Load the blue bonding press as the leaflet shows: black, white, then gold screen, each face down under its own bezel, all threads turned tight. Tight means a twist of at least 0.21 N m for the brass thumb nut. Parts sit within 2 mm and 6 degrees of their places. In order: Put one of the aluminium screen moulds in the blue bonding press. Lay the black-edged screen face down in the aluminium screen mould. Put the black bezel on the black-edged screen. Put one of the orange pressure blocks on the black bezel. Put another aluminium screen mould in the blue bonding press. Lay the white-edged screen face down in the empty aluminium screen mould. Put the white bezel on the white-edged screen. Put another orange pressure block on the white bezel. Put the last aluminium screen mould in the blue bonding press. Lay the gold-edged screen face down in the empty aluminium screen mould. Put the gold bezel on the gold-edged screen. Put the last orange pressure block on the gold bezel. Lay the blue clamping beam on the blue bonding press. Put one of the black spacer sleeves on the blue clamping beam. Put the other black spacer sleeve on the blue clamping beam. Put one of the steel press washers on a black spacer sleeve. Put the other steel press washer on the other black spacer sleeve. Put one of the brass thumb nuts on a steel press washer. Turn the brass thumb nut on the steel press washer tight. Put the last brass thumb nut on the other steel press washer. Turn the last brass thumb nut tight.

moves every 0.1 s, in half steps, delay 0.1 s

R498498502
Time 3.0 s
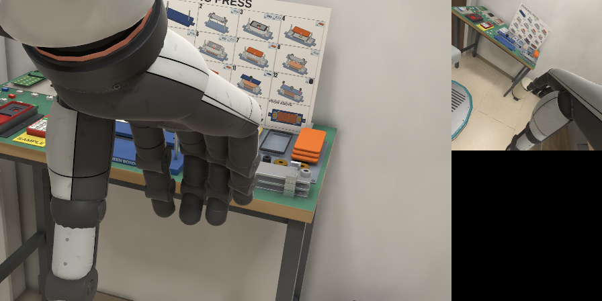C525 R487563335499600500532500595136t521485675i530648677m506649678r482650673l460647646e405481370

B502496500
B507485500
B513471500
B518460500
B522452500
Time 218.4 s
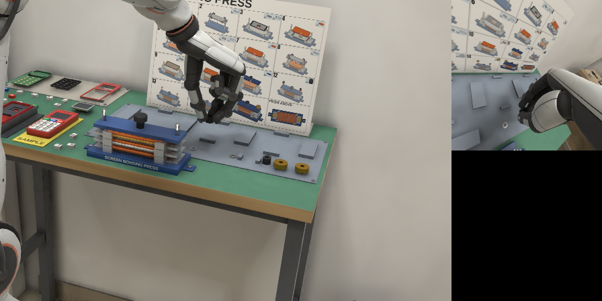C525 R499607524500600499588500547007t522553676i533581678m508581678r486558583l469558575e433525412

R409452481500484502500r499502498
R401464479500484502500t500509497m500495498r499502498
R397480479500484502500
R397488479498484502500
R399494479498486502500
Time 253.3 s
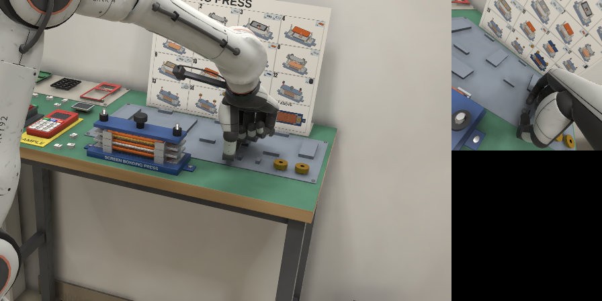C525 R516631518500600499528501596011t524544655i525590657m509561605r486557594l470555584e445528415

R500508498
R500506498
hold
hold
Rt501505500i501496501
hold
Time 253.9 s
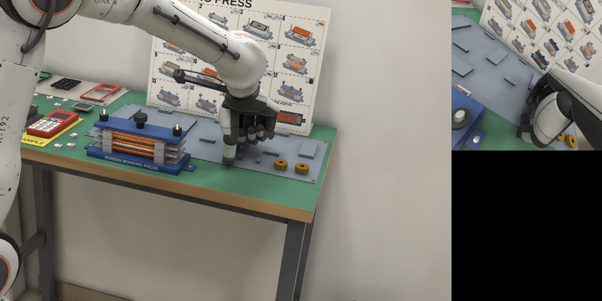C525 R516632518500600499528500596010t524544655i525589656m509561605r486557594l470555584e445528415

Ri500496501
Rt500503499i500495500
hold
Rt499503500i500496501
R498502498t500503501i500496501
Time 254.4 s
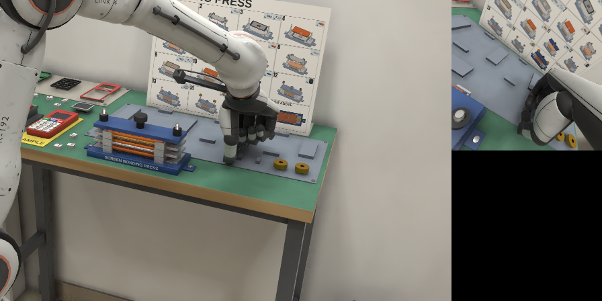C525 R516632518500600499528500596000t525550654i526582656m509561605r486557594l470555584e445528415

Rt500503500i500496501
Rt500500499i500499499m500500499
Rt501503497i501497498m500500496r500501496l500501497
Rm500499495r500500496l501500496
R498500498t501505498i501496499m500500495r500500496l501501496
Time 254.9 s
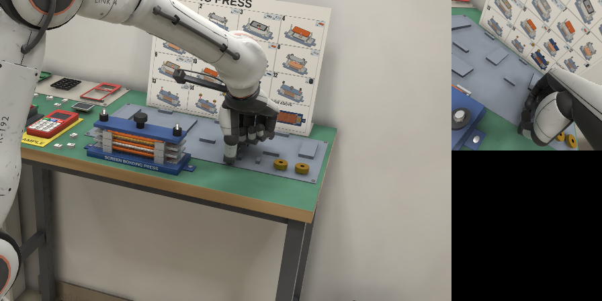C525 R516632518500600499528500596000t524550655i526580656m509561604r486557593l470556584e445528415

R498498498i500496499m500500495r499500496l501501496
R498496498m500500495r499500496
R498490498m500500496r500501496l500501497
R500482498t500503499i500497499m500500496r500501496l500501497
R500470498t500502499i500498499m500501497
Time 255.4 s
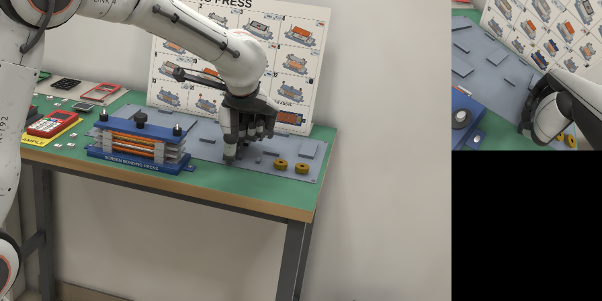C525 R516631518500600499528501596000t524551655i526581657m509561595r486557586l470557577e445528415

R496458498m500501500r499502499
R488444495m500501502l500499501
R479434489r500501501
R465432480t500503499i500497498m500500502r500500502l501499502
R444438471
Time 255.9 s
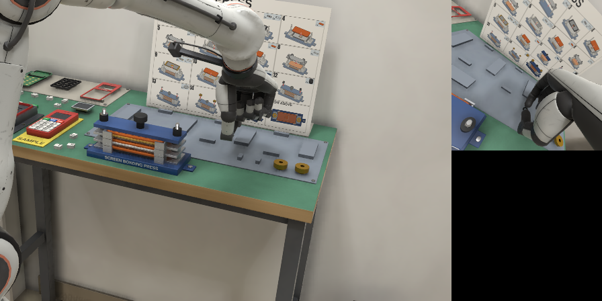C525 R513617517500600500528500596000t524551655i526581657m509562595r486559584l469557576e441526411

R430448463i501496498m500501500r500500499l501501500
R422464460t501504499m500501498l500501498
R424480462t501505498i501495498m500501497r500501497
R432490465m500500497r500501497l500501497
R445496473m500501497r500501497
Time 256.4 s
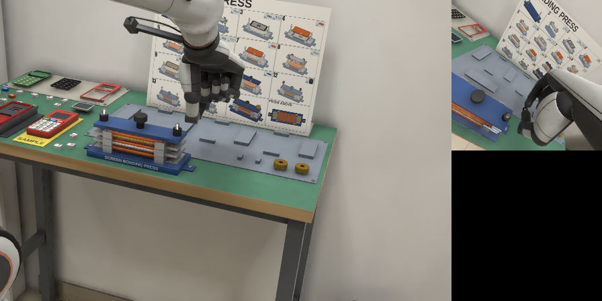C525 R496607508501600500528500596000t524550655i526581657m509563594r486559584l469558576e426523396

R457500478m500501497r499501497l500501498
R473504485i501495497
R488504493
hold
R500500500498500502500t500504498i500496498
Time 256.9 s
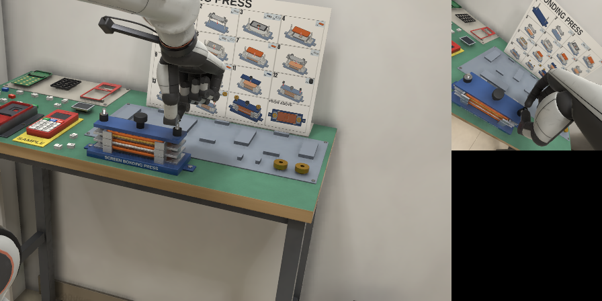C525 R486607503501600500528500596001t524550655i526580657m509564590r485560580l469559573e421523388

Rt500503499i500497499m500499503r500500502l501499502
Rm500499504r500499503l501499503
Rm500499505r500499504l501499503
Rl501499502
hold
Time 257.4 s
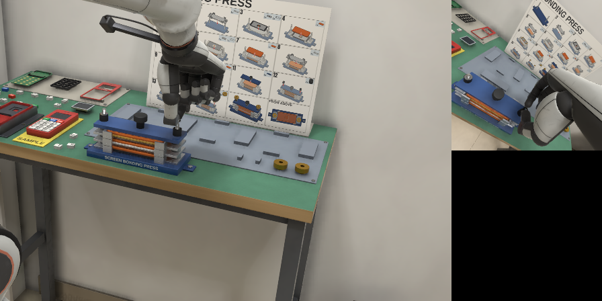C525 R486607503500600499528501596000t524551655i526581657m509563594r485559584l469558576e421523389

R502500500
hold
Rm500500502r500500501l501500501
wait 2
R500502500502500498500
hold
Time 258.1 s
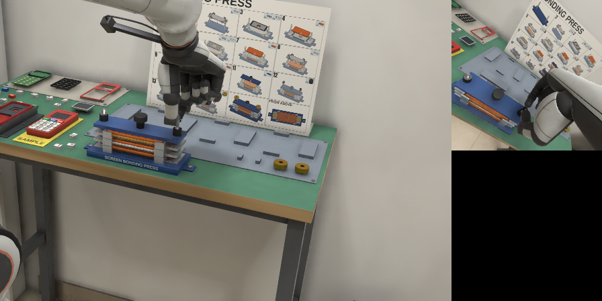C525 R486607504500600499528501596000t524551655i526581657m509562597r486559586l470557578e421523389

R500502500502500498500
R500502498
R500506498
R500506498
R500506500
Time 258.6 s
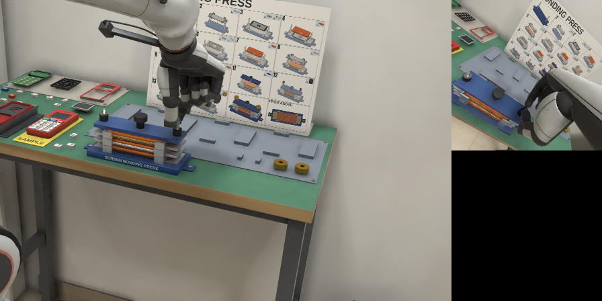C525 R486609504501600500528500596000t524551655i526581657m509562597r486559586l470557578e421523388

R500504500
hold
hold
hold
R500504498
R500508498
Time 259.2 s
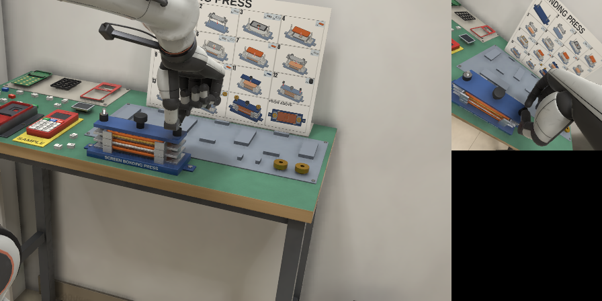C525 R486610504501600500528500596000t524551655i526581657m509562597r486559586l470557578e421523389

R500510498
R500506500
R500504500
hold
hold
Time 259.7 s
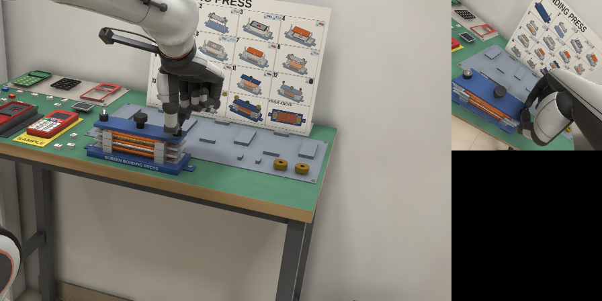C525 R486611504501600500528500596000t524550655i526580657m509562597r486559586l470557578e421523389

Rt500502499
Rt500501500i500499500
Rt500499500i500501500
Rt500498500i500502500
Rt500497500i500503500
Rt500497500i499503500
Rt500495500i499507500m500500501r500500501l500500501
Rt500497500m500500503r500500503l500499503
Rl501498504
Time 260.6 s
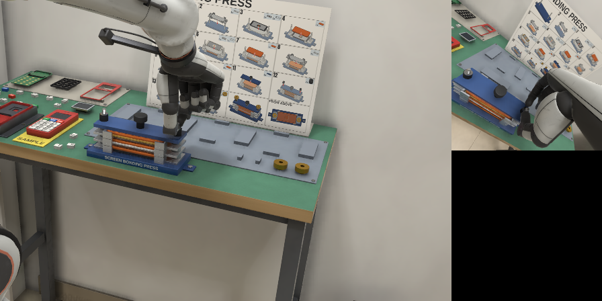C525 R486612504501600500528500596006t524547655i525585657m509563597r486559586l469557578e421523389

Rm500500503r500500503l501498504
R500496498m499500503r500500503l501500502
R500490498m499500503r500500503l500500502
R500480498m500500503r500499502l500500502
R502468500i500499500m500500503r500499502
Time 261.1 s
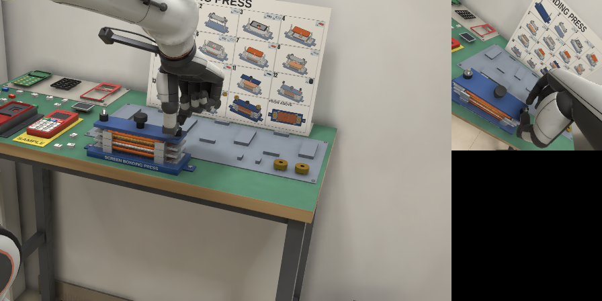C525 R486611504501600500528500596010t524545655i525589657m509562602r486559591l470555583e421523389

R502458500
R500458500498500502500m500500502r500499502
R500464500r500499501
R500480500498498502500
R500492498
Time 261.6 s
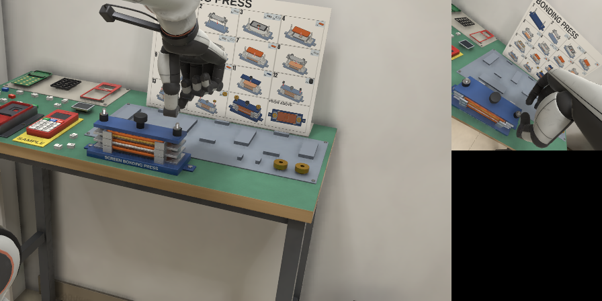C525 R486601504501600499528500596009t524545655i525589657m509562605r486557594l469555584e420523388

hold
hold
hold
Rt501496505i499504506m499500506
Rt500481517i497525519m499502527
Rt501458521i504545521m497531558
